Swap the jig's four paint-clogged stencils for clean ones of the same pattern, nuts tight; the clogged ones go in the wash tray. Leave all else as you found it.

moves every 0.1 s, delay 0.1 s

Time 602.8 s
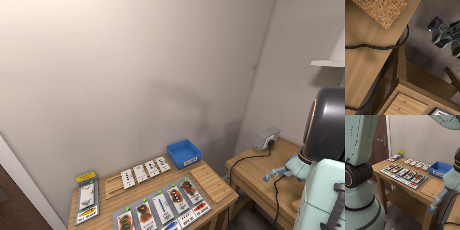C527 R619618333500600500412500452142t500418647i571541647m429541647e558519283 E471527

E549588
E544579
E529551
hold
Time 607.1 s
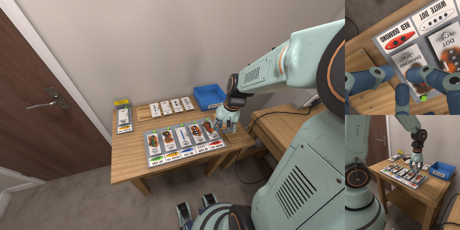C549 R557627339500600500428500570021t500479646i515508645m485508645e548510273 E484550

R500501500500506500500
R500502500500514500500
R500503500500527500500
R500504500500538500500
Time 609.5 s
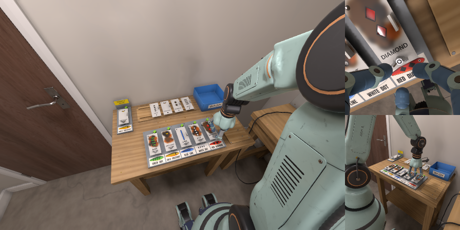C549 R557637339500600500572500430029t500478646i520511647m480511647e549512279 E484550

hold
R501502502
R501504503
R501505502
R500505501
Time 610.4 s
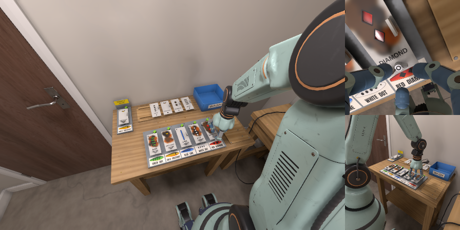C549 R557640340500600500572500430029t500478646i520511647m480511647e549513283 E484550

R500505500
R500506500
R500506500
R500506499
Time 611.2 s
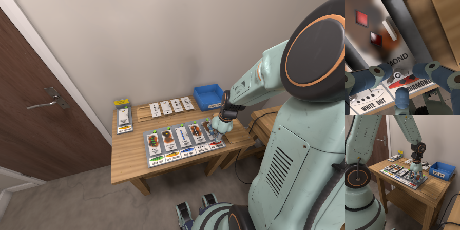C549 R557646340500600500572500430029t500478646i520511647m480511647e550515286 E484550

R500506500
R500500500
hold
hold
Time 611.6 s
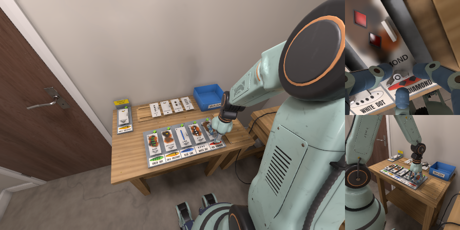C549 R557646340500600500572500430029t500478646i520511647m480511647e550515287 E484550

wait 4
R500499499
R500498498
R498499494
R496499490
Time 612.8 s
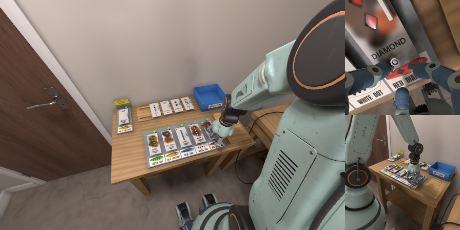C549 R557646334500600500572500430031t500475647i520511647m480511647e549514283 E484550

R513500497500500499500t500504499
R514500502
R512500507t500505499
R509500512t500505499
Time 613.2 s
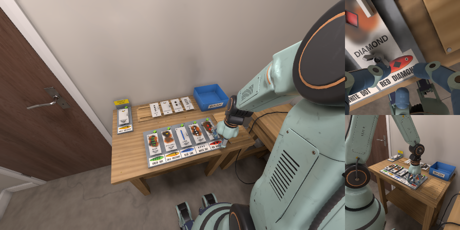C549 R563646333500600500572500431030t500476647i520511647m480511647e551513283 E484550

R504500515t500503499
R498501515
R493501513t500497501
R489500509t500495502
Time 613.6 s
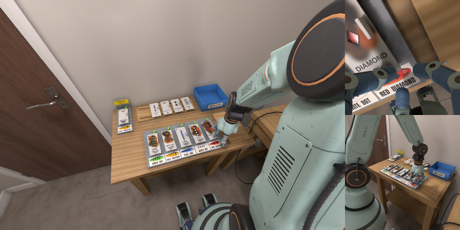C549 R563646339500600500572500430025t500484644i520511647m480511647e551515286 E484550

R487500504t500493502
R486500499t500492503
R487500493t500491503
R490500489t500493502
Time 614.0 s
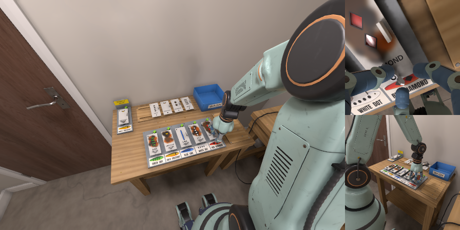C549 R558645340501600500572500430029t500479646i520511647m480511647e550515286 E484550

R496500486
R501500486
R507500489t500502499
R511500491t500504499
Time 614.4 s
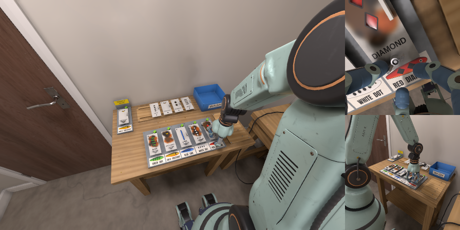C549 R557645334501600500572500430033t500471648i520511647m480511647e549514283 E484550

R513500496t500505499
R514500502t500507498
R512500507t500507498
R510500513t500506498
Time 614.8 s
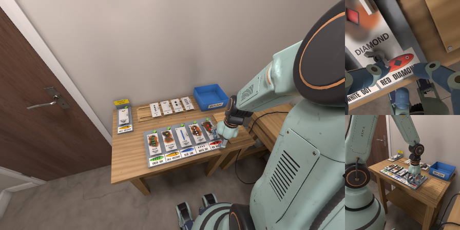C549 R562645333500600500572500431031t500474647i520511647m480511647e551513283 E484550

R505500515t500505499
R500500516
R493500514t500499501
R489500510t500496502
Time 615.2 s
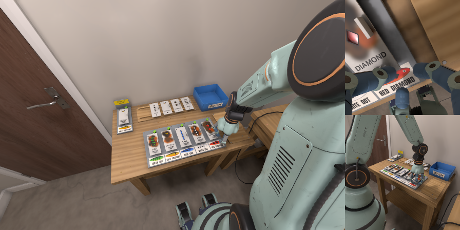C549 R563645339500600500572500431025t500483645i520511647m480511647e551515286 E484550

R487500504t500494502
R486500499t500492503
R487500494t500491503
R490501489t500491503
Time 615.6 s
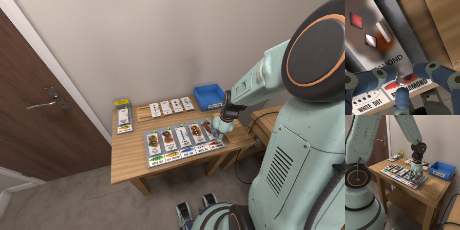C549 R558645340501600500572500430027t500481646i520511647m480511647e550515286 E484550

R495500486
R500500486t500498500
R506500488t500501499
R510500490t500503499
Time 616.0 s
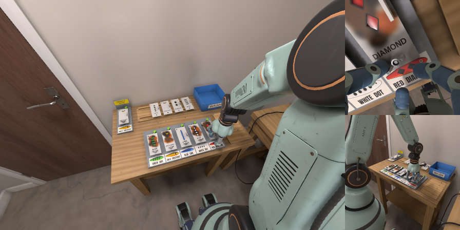C549 R557645335501600500572500430034t500471648i520511647m480511647e549514283 E484550

R513500496t500505498
R514500501t500507498
R513500506t500508498
R511500513t500508498
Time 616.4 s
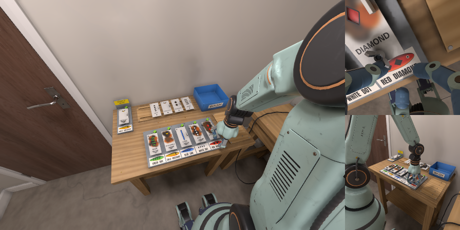C549 R562645333500600500572500431032t500474647i520511647m480511647e551513282 E484550

R505500515
R500500516t500502499
R494500514
R490500510t500496501
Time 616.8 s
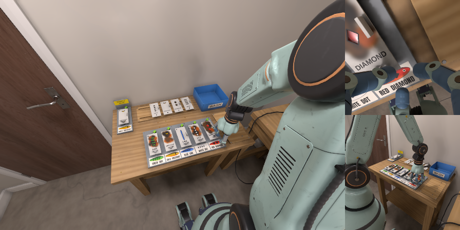C549 R563645339500600500572500431026t500483644i520511647m480511647e551515285 E484550

R487500505t500494502
R486500500t500493503
R487500495t500491504
R489500490t500491504
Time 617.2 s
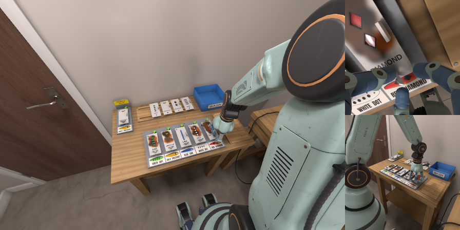C549 R558645340501600500572500430026t500482645i520511647m480511647e550515286 E484550

R494500487
R500500486
R505500488
R509500490t500502499
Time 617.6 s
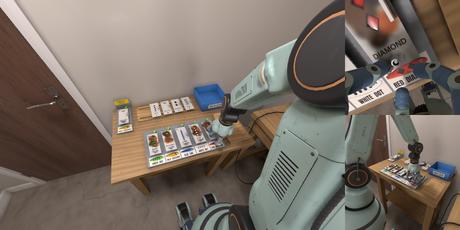C549 R557645335501600500572500430033t500472648i520511647m480511647e549514283 E484550

R513500495t500504499
R514500500t500506498
R513500506t500507498
R511500512t500507497
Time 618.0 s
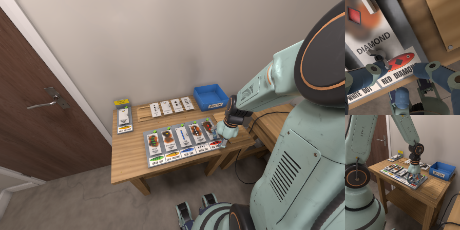C549 R562645333500600500572500431032t500474648i520511647m480511647e551513282 E484550

R506500515t500506498
R501500516
R495500514
R490501510t500496501
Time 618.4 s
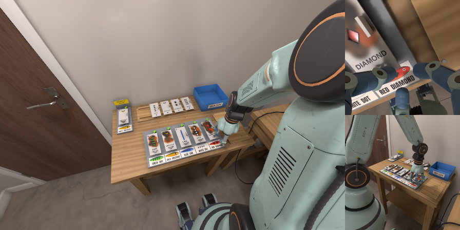C549 R563645338500600500572500431026t500483644i520511647m480511647e551515285 E484550

R487500506t500494502
R486500501t500492503
R487500496t500491504
R489501493t500490504
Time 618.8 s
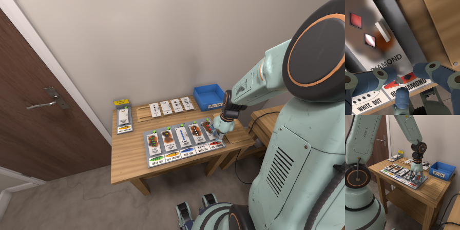C549 R558645340501600500572500430026t500483644i520511647m480511647e550515286 E484550

R492503499t500490503
R496505506
R499503507t500500499
Rt500504499
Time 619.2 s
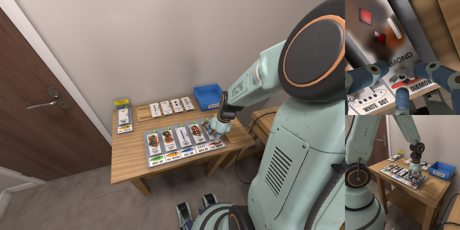C549 R556646340501600500572500430033t500473648i520512647m480511647e549515287 E484550

hold
hold
R500500500500487500500t500506500i495497500m505497500
R500500500500475500500
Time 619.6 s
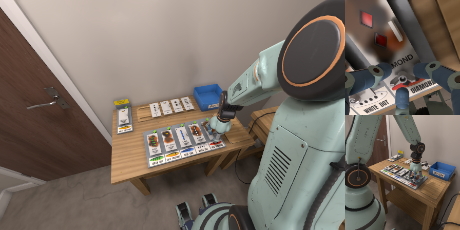C549 R556646341501600500574500432030t500477647i520512647m480511647e549515287 E484550

R500500500500481500500t500506500i495497500
R500500500500491500500t500506500i495497500m505497500
R500500500500496500500t500506500i495497500m505497500
R500500500500496500500t500500499i495497500m505497500
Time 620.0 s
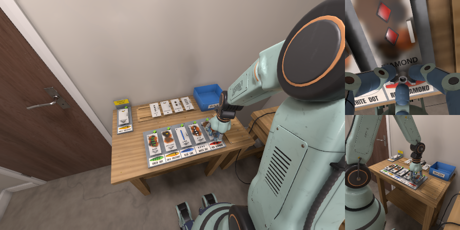C549 R556646341501600500588500452017t500483647i515508647m486508647e549515287 E484550

R500500499500493500500m505497499
R501501499500486500500t500502499i498499499m501499499
R500500500500469500500t500509498i494497497m505497497
R500500500500453500500t500514495i489494493m510495494
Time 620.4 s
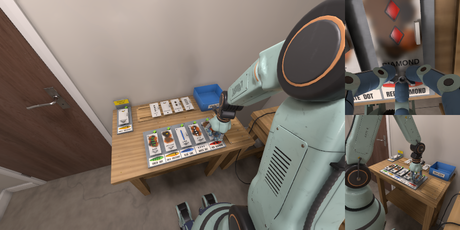C549 R556646341501600500595500469013t500482647i512506647m489506647e549515287 E484550

R500500499500447500500t500515494i486492492m514493492
R501500499499448500500t500512494i487493492m515492491
R500500500499465500500t500508496i485495492m515491491
R500500500500485500500i485497492
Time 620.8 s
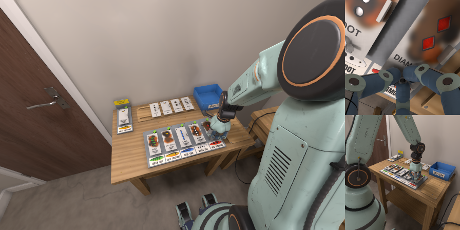C549 R556646341500600500591500540007t500489646i511503646m490506646e549515287 E484550

R500499500t500506497i487498494m511492493
R500498500500499500500t500504498i489500496m509493495
R500496500
R500494499t500505498i489500495m511493494
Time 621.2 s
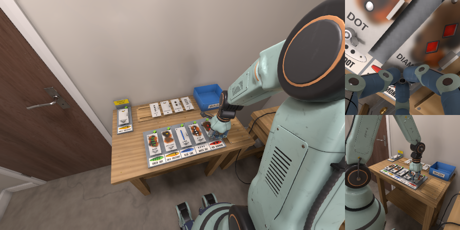C549 R556645341500600500588500547007t500488646i510504646m489506647e549515287 E484550

R500493500m512493493
R500492500
R500492500
R500494500
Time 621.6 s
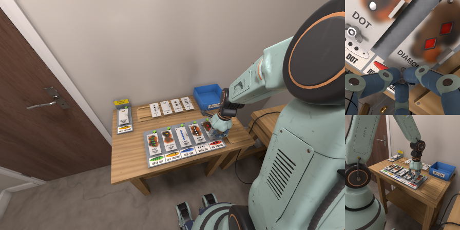C549 R556642340500600500588500547007t500488646i509505646m489506647e549514284 E484550

R500497501
Ri490500496m513493492
hold
hold
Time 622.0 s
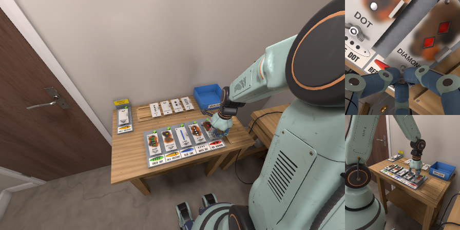C549 R556641341500600500588500547007t500488646i509505646m489506647e549514283 E484550

R502495501
R505490503500499500500
R513491507500491500500
R523494513500480500500t500504498i490501496m513494493
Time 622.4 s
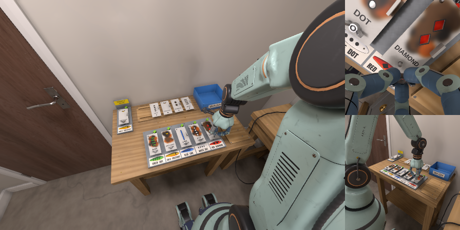C549 R558638342500600500587500549007t500489646i509505646m489506647e549513282 E484550

R532497519499466500500
R537500523500454500500t500505498i488500495m515493492
R539504524500448500500t499506497i487499494m516492491
R536509522500448500500t499507497i486499493m517492490
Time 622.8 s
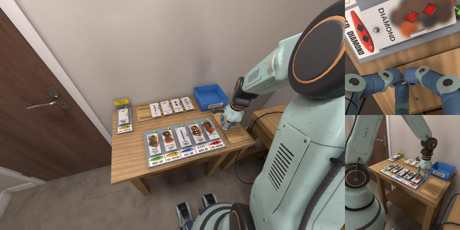C549 R572637350500600500547500588007t500489646i509505646m489506647e553516288 E484550

R527518516500447499500t499506497
R517525510501448499500t499506497
R508526504501456500500t499506497
R502522501500467500500t499506497
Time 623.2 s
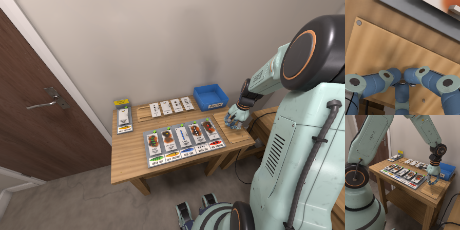C549 R582646356499600500473500596007t500489646i509505646m489506647e559522298 E484550

R499516499500482499500
R499510500
R500505500t499502499i491500496m514494492
R500501500500500500500t499502499
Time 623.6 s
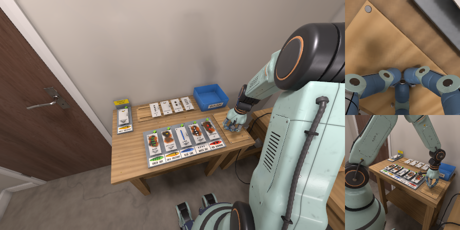C549 R582652357500600500452500588006t500489646i509505646m489506646e561525302 E484550

Rt499503498i490499495m515494491
Rt499505498i488499495m516493491
Rt499504498i491498496m513494493
Rt500501500i497500499m504498498
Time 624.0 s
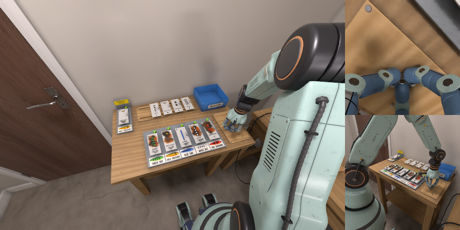C549 R582652357500600500452500588007t500489646i509505646m489506646e561525302 E484550

R500500500t500499500i501501500m499501500
R500499500t500497500i503502500m497502500
R500498500t500495500i504503500m496503500
R500492500t500491500i507506500m494504500
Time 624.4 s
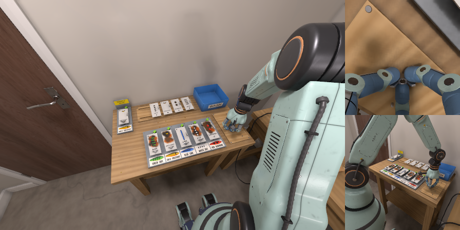C549 R582652356500600500452500588011t500487646i512505646m486508646e561525302 E484550

R499484500500498500500t500493500i506505500m495503500
R496474500500486500500m497502500
R489468499500472500500
R471474498500459500500
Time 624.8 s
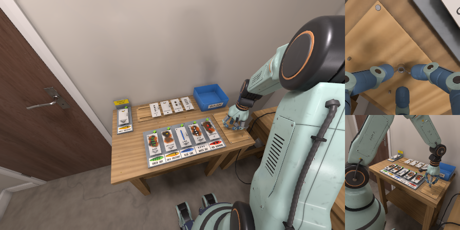C549 R581643356500600500440500580025t500479646i518510646m482511646e559522298 E484550

R455485497500452500500t500500501i500500501
R451495497499448500500
R456503497499448500500
R470513498500453501500
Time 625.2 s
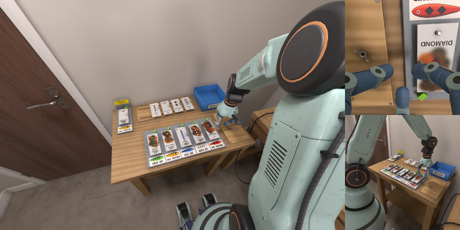C549 R563638355501600500402501520026t500479647i518511647m482511646e552518291 E484550

R485520499500461501500
R495518500500477501500
R499513500
R500507500500499500500
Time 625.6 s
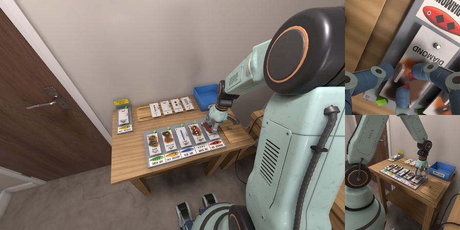C549 R557645355500600500404500473026t500479647i518511647m482511646e550520294 E484550

hold
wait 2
Rt500506500i495497500m504498501
hold
Rt500506500i495497500m504497500
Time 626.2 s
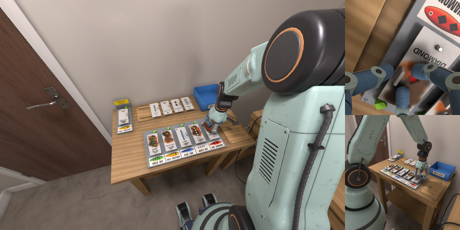C549 R557646355500600500404500473024t500480647i517510647m482511647e550520296 E484550

Rt500506499i495497499m505497499
Rt500506500i495497500m505497500
Rt500506500i495497500m505497500
Rt500499500i496497500m505497500
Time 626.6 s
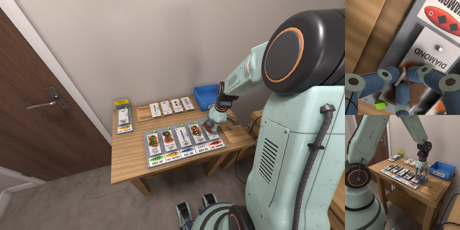C549 R557646355500600500404500473010t500488647i511507647m488507647e550520296 E484550

Rt500499499i495497499m505497499
Ri494496499m501499499
Rt500509497i494496496m506496496
Rt500514494i489493492m511493492
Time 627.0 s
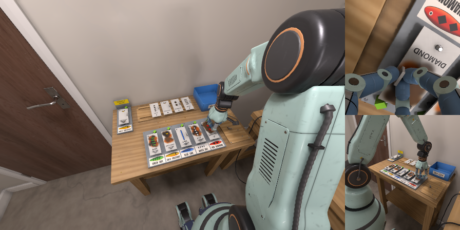C549 R557646355500600500404500473005t500486647i507504647m492505647e550520296 E484550

Rt500517492i486491488m516491489
R500498500i486490489m515491490
R500496500m514491491
R500492500
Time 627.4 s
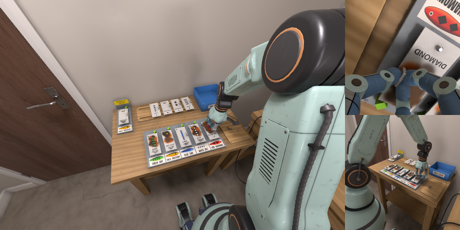C549 R557646355500600500404500473001t500490647i505504646m494505645e550520296 E484550

R500489500i487490490
R500487500
R500487500
R500489500
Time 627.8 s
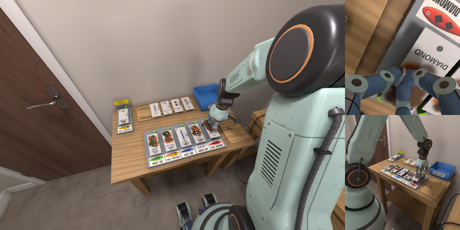C549 R557641355500600500404500473001t500490647i505504646m494505645e550519293 E484550

R500491500
R500494500
hold
hold
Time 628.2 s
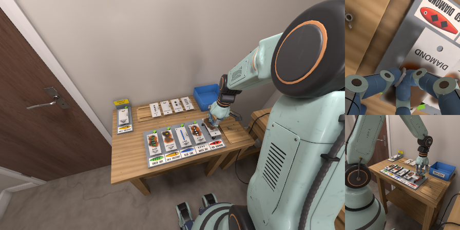C549 R557637355500600500404500473001t500490647i505504646m494505645e550517290 E484550

hold
R500493500
R500484502
R501477509
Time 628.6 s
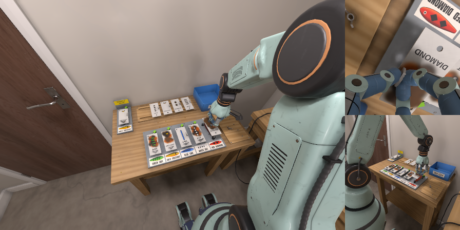C549 R557635355500600500404500473001t500490647i505504646m494505645e550517290 E484550

R503475520
R505482536
R507492549500500499500
R507499556500501498500
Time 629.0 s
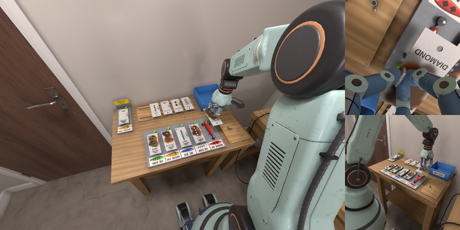C549 R558626366500600500404500473001t500490647i505504646m494505645e550518291 E484550

R507502556
R507503556501500499500
R508504555502500499500
R507504552502501499500
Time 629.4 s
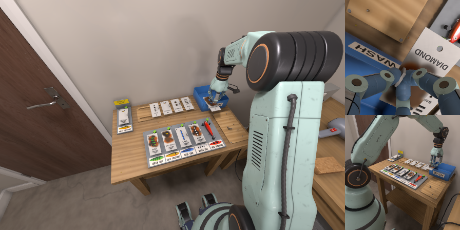C549 R561627391502600500404502474001t500490647i505504646m494505645e552530309 E484550

R506503546501501499500
R505502539
R504502531501500499500
R503501522
